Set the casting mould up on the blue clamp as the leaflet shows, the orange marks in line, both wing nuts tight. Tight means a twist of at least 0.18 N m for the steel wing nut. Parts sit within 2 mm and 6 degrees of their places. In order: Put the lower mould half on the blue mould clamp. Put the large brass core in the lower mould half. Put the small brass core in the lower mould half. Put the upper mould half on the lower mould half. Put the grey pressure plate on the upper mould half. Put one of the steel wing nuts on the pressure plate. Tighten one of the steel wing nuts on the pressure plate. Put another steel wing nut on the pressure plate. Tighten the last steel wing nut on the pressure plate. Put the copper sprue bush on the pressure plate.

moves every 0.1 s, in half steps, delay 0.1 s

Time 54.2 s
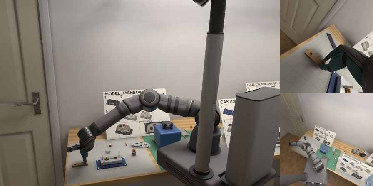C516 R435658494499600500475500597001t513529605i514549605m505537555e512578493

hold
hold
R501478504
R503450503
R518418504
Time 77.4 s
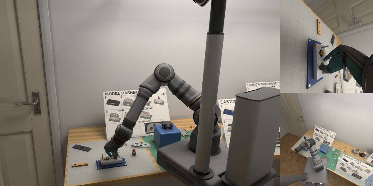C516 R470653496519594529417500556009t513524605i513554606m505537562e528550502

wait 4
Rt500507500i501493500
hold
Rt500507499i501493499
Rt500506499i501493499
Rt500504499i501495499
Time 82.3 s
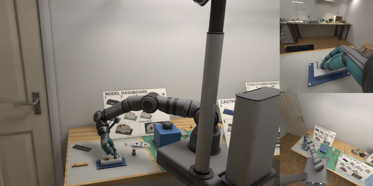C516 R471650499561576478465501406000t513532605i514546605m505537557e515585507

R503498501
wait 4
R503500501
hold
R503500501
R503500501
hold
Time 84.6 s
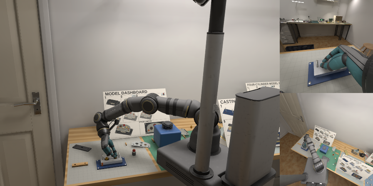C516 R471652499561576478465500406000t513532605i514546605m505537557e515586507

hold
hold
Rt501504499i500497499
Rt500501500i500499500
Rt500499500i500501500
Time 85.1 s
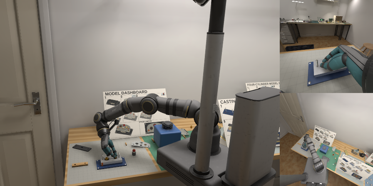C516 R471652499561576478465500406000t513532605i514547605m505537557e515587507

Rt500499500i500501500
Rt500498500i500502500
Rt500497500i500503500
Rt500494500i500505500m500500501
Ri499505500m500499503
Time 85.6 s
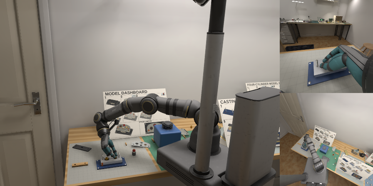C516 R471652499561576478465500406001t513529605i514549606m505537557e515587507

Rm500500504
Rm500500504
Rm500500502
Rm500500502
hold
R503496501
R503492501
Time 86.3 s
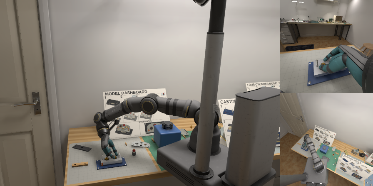C516 R471652499561576478465500406008t513524605i513554606m506536562e515587507

R503480501t500501500
R503468501501500502500
R502454499507500519500
R506446498515500542500
R510446499522500562500
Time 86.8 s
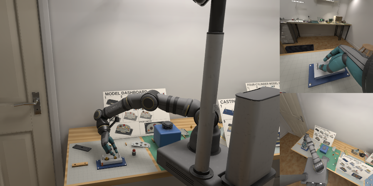C516 R471647499558578479465500406008t513525605i513554606m506536562e516579507

R514452497526500574500
R515458499529500577500
R514462497526500569500
R513474500518500547500
hold
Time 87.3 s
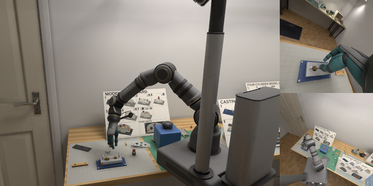C516 R471638499508600497465500406007t513525605i513554606m506536562e532545501

R503496501
hold
hold
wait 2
Rt499499500i500502500
Rt499491501i500510502m499501508
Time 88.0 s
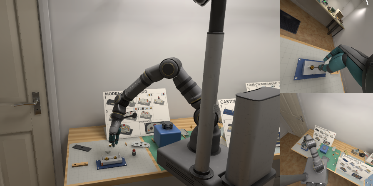C516 R472636499499600500465500406007t513525605i513554606m506536562e536541500

Rt499479501i501522501m498512529
Rt500470499i503527499m497531539
Rt500472497i503524497m498549532
Ri504515497m500538515
Rm501523502
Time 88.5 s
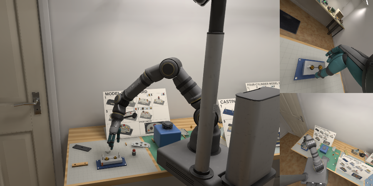C516 R472636499499600500465500406063t512498605i515582606m503564603e536541500

Rm501511499
hold
hold
R498498501501502502500
R492492501499508504500
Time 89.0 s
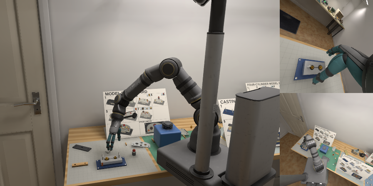C516 R472636499499600500465500406081t512489603i518589604m504589605e536541500

R479482501495520510500
R465470504493536517500
R455458510492550524500
R450446520490564527500
R453440536488578527500e552468497
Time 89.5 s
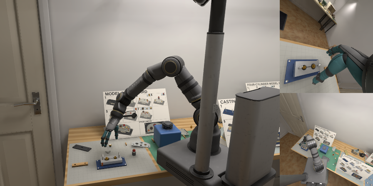C516 R465631499489599498448493415081t512489603i518589604m504590605e539539500

R466438554487592524500e559466492
R487442572487602517500e562464484
R515450590486610509500e565464475
R553450626490622501500e574464463
R600438670495636498500e586466451
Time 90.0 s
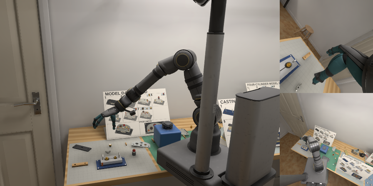C516 R459618512473596504407475473081t512489603i518589604m504590605e552531497

R649424689497644492500
R687426670493644492500
R702438622485634493500
R697454573478620493500
R678470529475602494500
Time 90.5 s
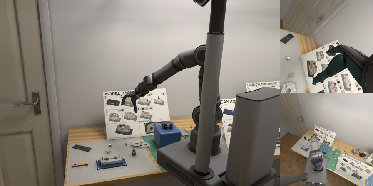C516 R492604549491598518433480572081t512489603i518589604m504590605e572525483

R647484501475582496500e543504442
R612492486478562497500e530506451
R575496484482544498500
R541496490489524498500
R516498497496510499500
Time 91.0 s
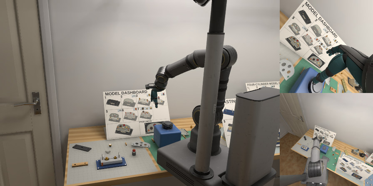C516 R524600549499600502488498599081t512489603i518589604m504590605e582526471

hold
R501500502
hold
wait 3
R519506512499502498500t500508501i500492501m500495500
R541516526499506498500t500509501i500491501m500494500
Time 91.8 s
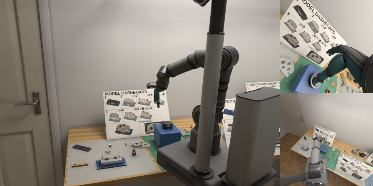C516 R526600549500600500492500600081t512489603i518589604m504590605e582526470

R571526545499510498500i500493501m500494501
R592534557501514496500t500502500i500498500m500499500
R607540564501518496500t500501500m500496500
R613542568500520494500
R616544572500524494500
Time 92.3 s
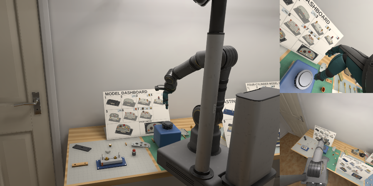C516 R542606558502600500500500600071t513498604i518580605m504583605e581526472

R618544571501526491500
R618544571501528491500
R618542571499528492500
R619544573499528492500
R619544573499530492500
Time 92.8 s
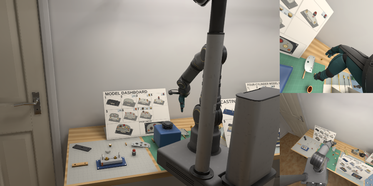C516 R569616574507600498520501598069t513498604i518580605m504580605e575525485

R619542573499530490500
R619542573499530490500
R619542573499530492500
R619542573499528492500
R619542573497526492500
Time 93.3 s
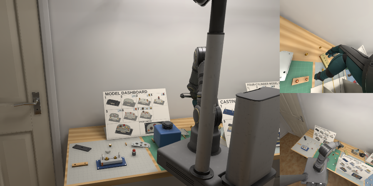C516 R596626590513599493543501590069t513498604i518580605m504580605e574530508

R616544572497524492500
R611552569498522494500
R600560562500520494500
R576572547501516496500
R547576530501512497500
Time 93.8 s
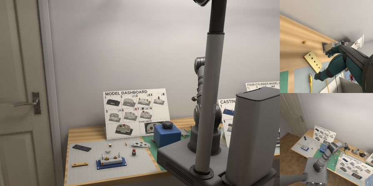C516 R622638605516598487559501581069t513498604i518580605m504580605e581545529

R520568516501508497500
R505552507
R497530503
hold
hold
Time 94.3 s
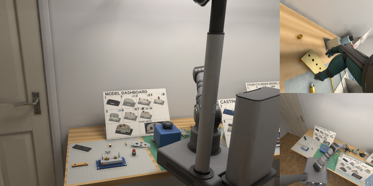C516 R629651609516598486564500577069t513498604i518580605m504580605e582556537

R500500500
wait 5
R498500501
hold
hold
hold
R497516499
R497532499
R496540499498500501500
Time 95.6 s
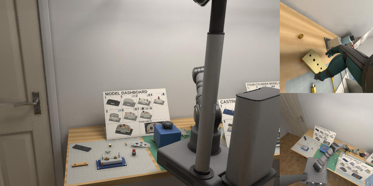C516 R628653609517598487564500577069t513498604i518580605m504580605e581557538

R496534499
R497520499
R500508500
hold
hold
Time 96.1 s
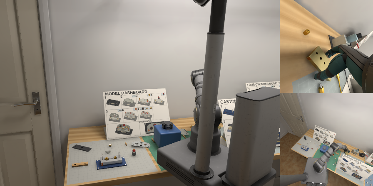C516 R628659609516598486564500577069t513498604i518580605m504580605e580561540

hold
Rt500507500i500494500m500495500
hold
Rt500506500i500494500m500495500
Rt500506500i500494500m500495500
Rt500506500i500494500m500495500
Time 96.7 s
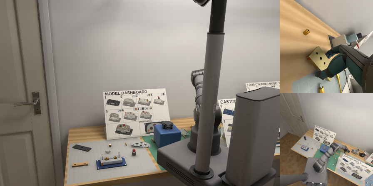C516 R628659609516598486564500577057t513505604i518574605m504575605e580561540

Rt500506500i500494500m500495500
Rt500505500i500494500m500495500
Rt500500501i500500501m500495500
Rm500498500
Rt501510500i500494500m500498500
Rt501521497i500487498m500495499
Rt502528493i500482496m500492498
Rt502527494
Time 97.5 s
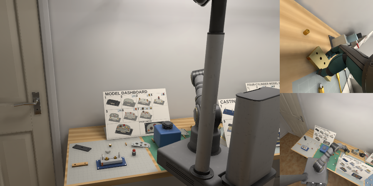C516 R628659609516598486564500577045t513511605i518568606m504569605e580561540

Rt502527493i499482496m500491498
Ri499482497
hold
hold
R498472501
R498442501
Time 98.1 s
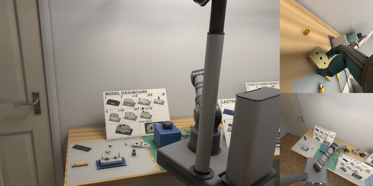C516 R628659609516598486564500577044t513511604i518568605m504568605e580561540

R498402501500498500500e522438460
R500378500500494500500
R500358500500492500500
R497352499500490500500
R495348498500488500500
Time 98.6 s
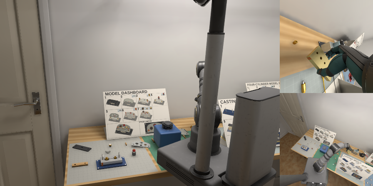C516 R628635609517598487561500579044t513511604i518568605m504568605e584548531

R487352492500488500500
R458372472498486501500
R426400452498486501500
R398440432498486501500
R384472422498486501500
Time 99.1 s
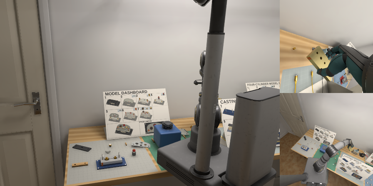C516 R619606603518598489552500585044t513511604i518568605m504569605e583534515

R377494416498484501500
R375500415498484501500
R375500415498484501500
R375500415498482501500
R377500416498482501500
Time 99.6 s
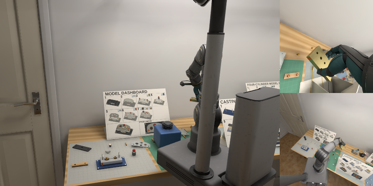C516 R591604584520598491542500591044t513511604i518568605m504568605e576526494

R377500416498482501500
R375500417498482501500
R375500417498482501500
R375502415498482501500e498504446
R377502414498482501500
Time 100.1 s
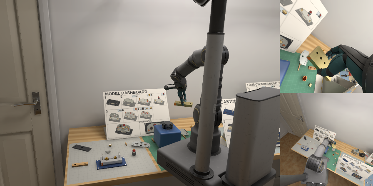C516 R563604565521598494528500596044t513511604i518568605m504568605e575525477

R377500416498482501500
R375500417496480501500
R375500417496480501500
R375500415498480501500
R375500415498482501500
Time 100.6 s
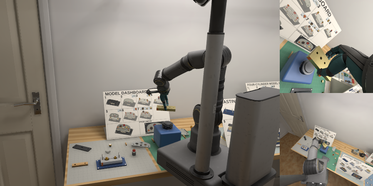C516 R535605545522598497513500599044t513511604i518568605m504568605e575526470

R375500417499482503500
R375500417499482503500
R375500417498482501500
R375500415498482501500
R375500415498484501500
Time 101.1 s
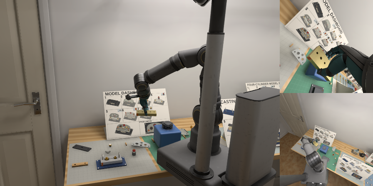C516 R507605525522597500499500600044t513511604i518568605m504568605e570525479

R377500416499484503500
R377502416498484501500
R380508417498484501500
R383520420498486501500
R402554433499488503500
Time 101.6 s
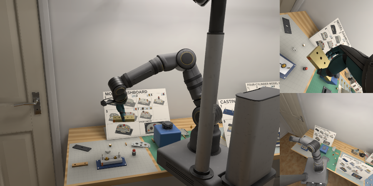C516 R479605506523597502486501599044t513511604i518568605m504568605e549532498

R427590449499488503500e411568506
R460620472499488503500e433562509
R483630489499488503500e449554512
R499620498501490502500
R503602501
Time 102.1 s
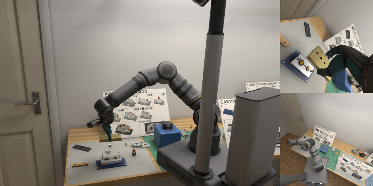C516 R466628497522598504478501597044t513511604i518568605m504568605e530547500

R503576503498496501500
R503554503498498501500t501526494
R503528501
hold
hold
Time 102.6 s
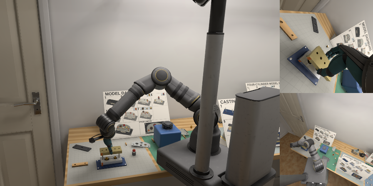C516 R466643497522598504475501597044t513511604i518568605m504568605e524554500

hold
hold
R501498502
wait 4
R503496503
hold
hold
hold
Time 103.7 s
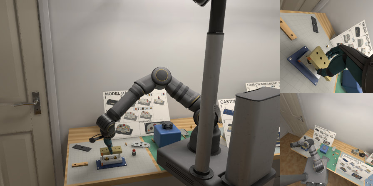C516 R466643497521598504475501597044t513511604i518568605m504568605e524554500

R500498500502500499500
R502500499
R503500501502498499500
hold
hold
hold
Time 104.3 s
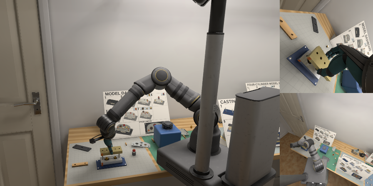C516 R466643497522597506474500597044t513511604i518568605m504568605e524554500

hold
R500498500
R500500500
R500504500
R501508502
R501510502
R501512502
R501512502
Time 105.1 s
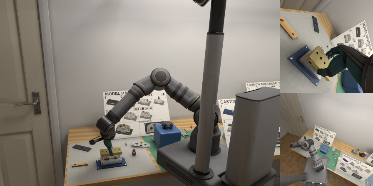C516 R466645497522597506474500597044t513511604i518568605m504568605e524555500

R501512502
R501510502
R503510501
R503510501
R503510501
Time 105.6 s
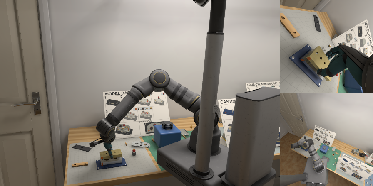C516 R466648497522597506475500597044t513511604i518568605m504568605e522556500

R501510502
R501512502
R501510502
R501510502
R501508502
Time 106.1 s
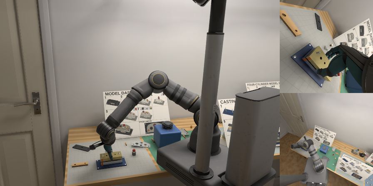C516 R466651497522597506474500597044t513511604i518568605m504568605e521558500

R501506502
hold
R503500501
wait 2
Rt500514498i500491499m500495499
Rt501500500i500499500m500499500
Rt500499500i500501500m500501500
Rt500499500i500502500m500502500
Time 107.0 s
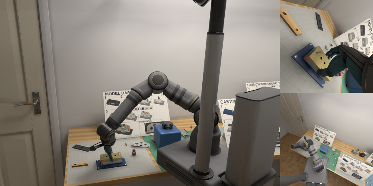C516 R466652497522597506474500597047t513510604i518569605m504569605e521559499

Rt500499500i500502500m500502500
Rt500498500i500503500m500503500
R501500502t500491499i500508500m500508500
Rt500493500i500506500m500506500
Ri500503500m500503500
Rt500499500
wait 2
R501478502e506492506
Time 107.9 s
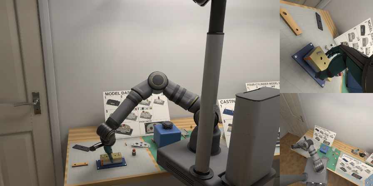C516 R466652497522597506474500597063t513502604i518577605m504577605e521559499

R502454506501504502500e516478509
R504432530498516507500
R509426561498530513500
R513442597497546522500
R516464617499554526500
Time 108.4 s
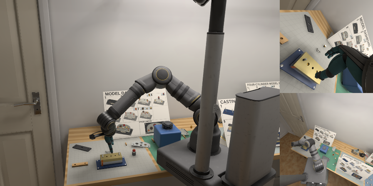C516 R467641504517599503486500599062t513502604i518577605m504577605e525553502

R516484619500552523500
R514492605502542518500
R511496581502526512500
R508496559503514508500
R506498534501506504500
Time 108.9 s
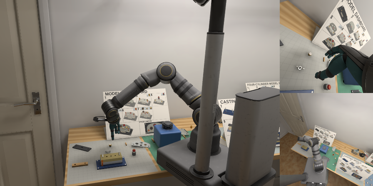C516 R469638527501600499519500598062t513502604i518577605m504577605e532549509

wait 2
R500498500
hold
B500501500
B500508496
B499520490
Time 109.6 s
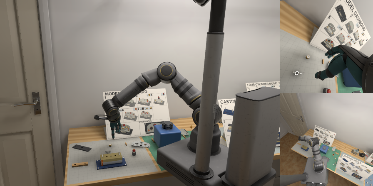C516 R469637530500600500521500598062t513502604i518577605m504577605e533549510

B499534483
B499547477
B499556473
B498561471
B498562470
